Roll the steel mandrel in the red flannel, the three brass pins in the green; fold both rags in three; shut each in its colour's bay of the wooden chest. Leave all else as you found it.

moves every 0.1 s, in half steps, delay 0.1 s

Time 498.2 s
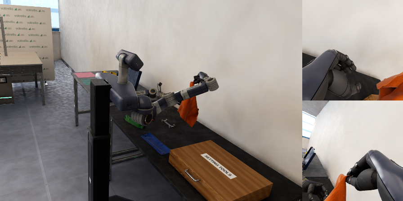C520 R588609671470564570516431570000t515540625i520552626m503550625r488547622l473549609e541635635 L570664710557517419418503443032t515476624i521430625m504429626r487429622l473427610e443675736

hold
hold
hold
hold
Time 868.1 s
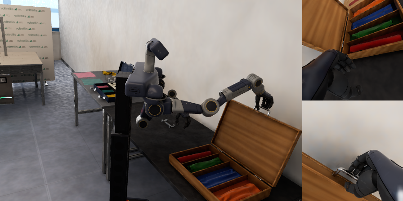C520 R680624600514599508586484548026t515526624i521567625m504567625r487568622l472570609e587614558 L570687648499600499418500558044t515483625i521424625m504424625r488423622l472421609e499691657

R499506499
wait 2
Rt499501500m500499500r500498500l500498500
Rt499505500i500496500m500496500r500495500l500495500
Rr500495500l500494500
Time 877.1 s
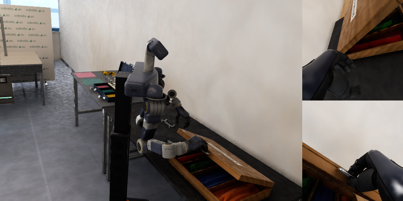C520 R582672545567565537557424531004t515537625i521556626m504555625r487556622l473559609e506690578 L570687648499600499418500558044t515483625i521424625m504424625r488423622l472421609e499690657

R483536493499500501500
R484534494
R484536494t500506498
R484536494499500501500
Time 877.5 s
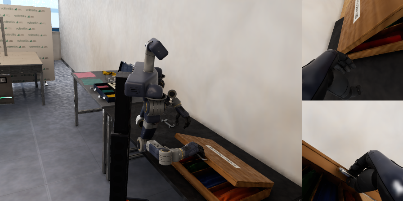C520 R579680543567565537557424531003t515537625i521555626m504555625r487556622l473559609e506690580 L570687648499600499418500558044t515483625i521424625m504424625r488423622l472421609e499690657

R486536495i500501499e507498507
R487536494t500506498
R488534495
R490526496499500501500
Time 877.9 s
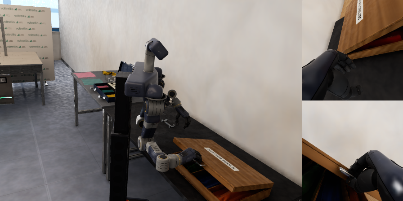C520 R576690542566565536557424532003t515538624i521556625m504555625r487556622l473559609e506689582 L570687648499600499418500558044t515483625i521424625m504424625r488423622l472421609e499690657

R491514498i500500501
R494504500
Rt500505499
hold
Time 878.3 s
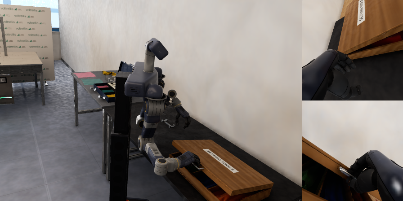C520 R575693541566566536558425532003t515538624i521556625m504555625r487556622l473559609e506689583 L570687648499600499418500558044t515483625i521424625m504424625r488423622l472421609e499690657

hold
R496504499500500503500
R493514496
R491520498
R491520498
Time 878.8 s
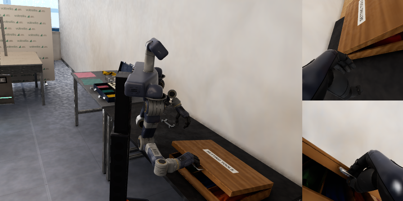C520 R574695541565566536558425532003t515538625i521556626m504555625r487556622l473559609e506689582 L570687648499600499418500558044t515483625i521424625m504424625r488423622l472421609e499690657

R493522499
R494522498499500501500t501506498
R494522498
R493520499
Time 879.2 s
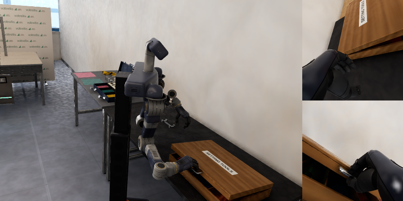C520 R573701540565567536559426532003t515538625i521556626m504555625r487556622l473559609e506689582 L570687648499600499418500558044t515483625i521424625m504424625r488423622l472421609e499690657

R494518500
R496516499
R496514499
R494514500
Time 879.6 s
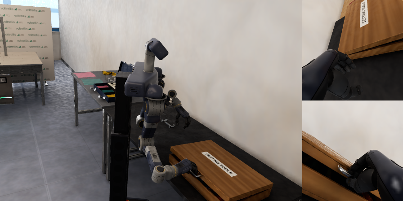C520 R572706540565567536559426532003t515538624i521556626m504555625r487556622l473559609e506689582 L570687648499600499418500558044t515483625i521424625m504424625r488423622l472421609e499690657

R494512500
R497508500
R497506500
R497506500
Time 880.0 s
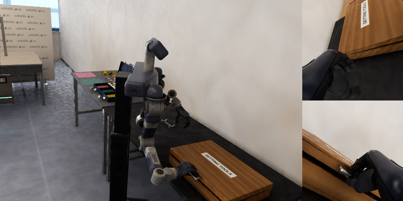C520 R572709540565567536559426532003t515538624i521556626m504555625r487556622l473559609e507689582 L570687648499600499418500558044t515483625i521424625m504424625r488423622l472421609e499690657

R497506500
R497504500m500501501
R497504500
R497504500499500501500
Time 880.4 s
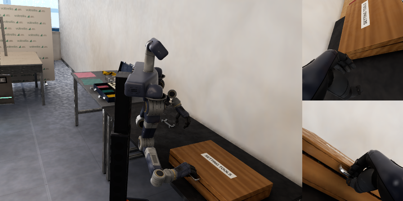C520 R572711540565567536559426532003t515537624i521556626m504555625r487556622l473559609e507689582 L570687648499600499418500558044t515483625i521424625m504424625r488423622l472421609e499690657

R497502500
R499502501
R499502501t500507498
R499502501m500501500
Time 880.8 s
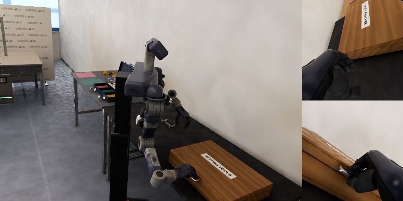C520 R572712540565567536559426532003t515537624i521556626m504556626r487556622l473559609e507689582 L570687648499600499418500558044t515483625i521424625m504424625r488423622l472421609e499690657

R499504501
hold
R499502501t500504499
R499502501t500503499
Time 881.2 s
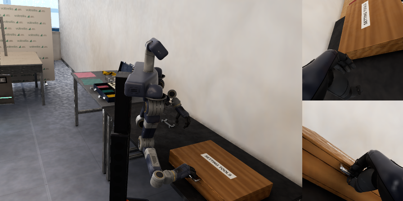C520 R572712540565567536559426532000t515540624i521556626m504556625r487556622l473559609e507690582 L569687648499600499418500558044t515483625i521424625m504424625r488423622l472421609e499690657

hold
Rt500501500
Rt501500500
Rt500499500
hold
Rt500499500
Rt500498501
Rt500498501
R500500500
Rt500499500
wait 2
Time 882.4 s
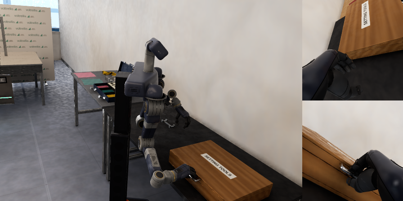C520 R572713540565567536559426532003t515538624i521556626m504556625r487556622l473559609e507690581 L569687648499600499418500558044t515483625i521424625m504424625r488423622l472421609e499690657

Rt500491500
Rt499485502
Rt498483502
Rt497484501
Rt497483500
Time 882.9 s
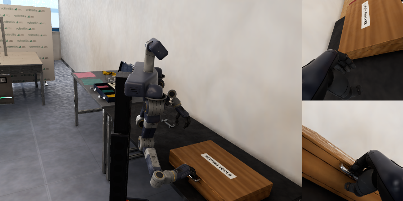C520 R572713540565567536559426532020t513521626i521556626m504556625r487556622l473559609e507690581 L569687648499600499418500558044t515483625i521424625m504424625r488423622l472421609e499690657

Rt497483499
Rt498484498
Rt498487498
hold
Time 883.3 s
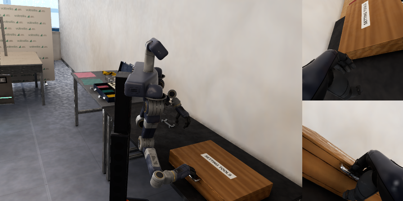C520 R572713540565567536559426532037t510504625i521556626m504556625r487556622l473559609e507690581 L569687648499600499418500558044t515483625i521424625m504424625r488423622l472421609e499690657

hold
R500498500t500499500
R500494500
R499490501
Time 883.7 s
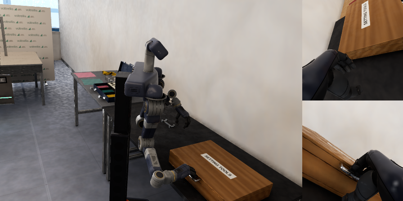C520 R572712539565567536559426532043t509498624i521556626m504556625r487556622l473559609e507690581 L569687648499600499418500558044t515483625i521424625m504424625r488423622l472421609e499690657

R499488501
R497488500
R497488500
R497488500
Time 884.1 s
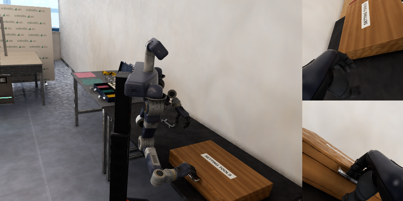C520 R572710540564568536559426532043t509498624i521556626m504556625r487556622l473559609e506689582 L570687648499600499418500558044t515483625i521424625m504424625r488423622l472421609e499690657

R497488500
R497488500
R497488500
R497488500
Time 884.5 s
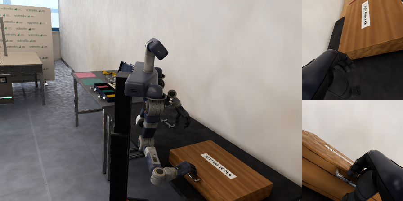C520 R571707539564568536559426532043t509498624i521556626m504556625r487556622l473559609e506689582 L570687648499600499418500558044t515483625i521424625m504424625r488423622l472421609e499690657

R499488501
R500488500
R499488499
R497488500
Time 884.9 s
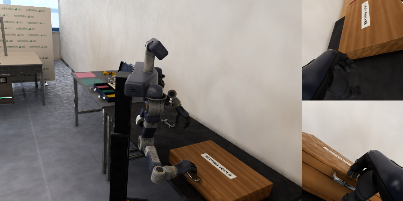C520 R571705539564568536559426532043t509498624i521556626m504556625r487556622l473559609e506689582 L570687648499600499418500558044t515483625i521424625m504424625r488423622l472421609e499690657

R497488500
R499488501
R499488501
R499488501
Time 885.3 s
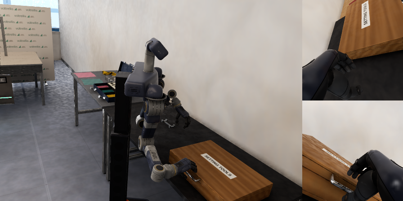C520 R571702539564568536559426532043t509498624i521556626m504556625r487556622l473559609e506689582 L570687648499600499418500558044t515483625i521424625m504424625r488423622l472421609e499690657

R497488500
R499488499
R499488499
R499490501
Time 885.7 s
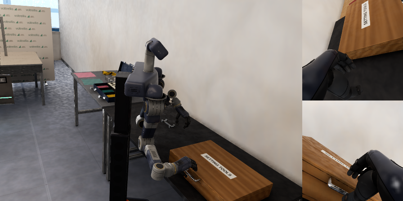C520 R571700539564568536559426532043t509498624i521556626m504556625r487556622l473559609e506689582 L570687648499600499418500558044t515483625i521424625m504424625r488423622l472421609e499690657

R499494501
hold
hold
R496492499t506515501i500513501m500515501r500515501l499515501 L501498501t500504500i500496500m500496500r500496500l500496500
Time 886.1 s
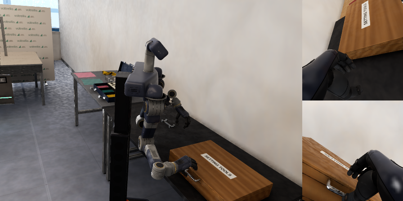C520 R571699539564568536559426532043t509498624i521556626m504556625r487556622l473559609e506689582 L570687648499600499418500558044t515483625i521424625m504424625r488423622l472421609e499690657

R494486498t506506500i500533500m500527500r501529500l499529500 L503496503t500512500i500488500m500487500r500488500l501491500
R493478496t505496500i500538500m500533500r501537500l500535497 L504494504t500520500i500481500m500481501r500483500l500482496
R491474495t502483499i500533499m500533500r501531500l500526495 L506492505t500524499i500475499m500478501r500479500l500479493
R488472495t500485499i500518499m500522500r500521499l502514495 L509492505t500519498m500481500r500480500
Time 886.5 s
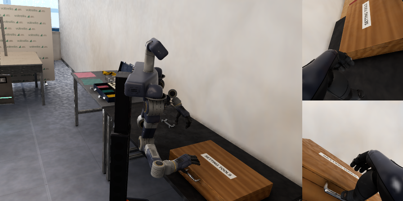C520 R570695539565568536559426532080t515498625i521595626m504590626r488593623l472594608e507690581 L571686648499600499418500558082t515502625i521404626m504405626r488406622l472404606e502691659

R488470495t500490498i500509498m500516499r500511499l501510495 L509492505
R488470495i500505499r500508499l500507496 L509492505l500497499
R488472495i500504499 L509492505
R488472495 L509492505
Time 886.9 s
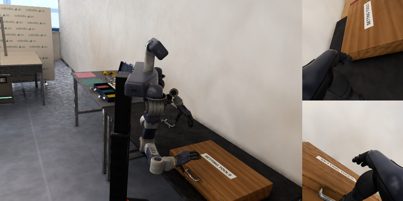C520 R568689537564568536559426532096t515488623i521604625m504606625r488606622l473602603e508690579 L573684649499600499418500558096t515512623i521395624m504394626r488393622l472397603e508692662

R488470495 L507492507
R488472495 L507492507
R490472496 L509492505
R491476498 L507494504
